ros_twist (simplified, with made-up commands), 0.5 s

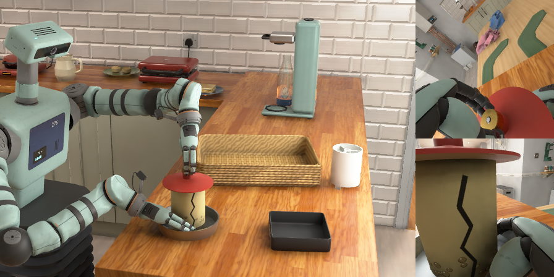R 574 -105 14, 47 60 -65, 82 -57 8, 81, tips 17 -20 98, 18 98 99, 8 97 101. L 591 -87 173, 0 0 -100, -50 87 0, 25, tips 13 -19 105, 20 -57 106, 5 -57 106. Base. Camera 1076 -1399 743, -29 90 -33, 95 31 1

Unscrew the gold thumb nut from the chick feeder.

right_twist: {linear: {x: 0.000, y: 0.000, z: 0.000}, angular: {x: 0.00, y: 0.00, z: 0.00}}
right_gripper: {position: 0.081}
right_thumb: {thumb_x: 0.000, thumb_y: 0.000, thumb_z: 0.000}
right_index: {index_x: 0.000, index_y: 0.000, index_z: 0.000}
right_middle: {middle_x: 0.000, middle_y: 0.000, middle_z: 0.000}
left_twist: {linear: {x: 0.000, y: -0.001, z: 0.000}, angular: {x: 0.00, y: 0.00, z: 0.26}}
left_gripper: {position: 0.007}
left_thumb: {thumb_x: 0.005, thumb_y: -0.054, thumb_z: -0.021}
left_index: {index_x: -0.003, index_y: 0.031, index_z: -0.012}
left_middle: {middle_x: 0.000, middle_y: 0.022, middle_z: -0.012}
cmd_vel: {linear: {x: 0.000, y: 0.000}, angular: {z: 0.000}}
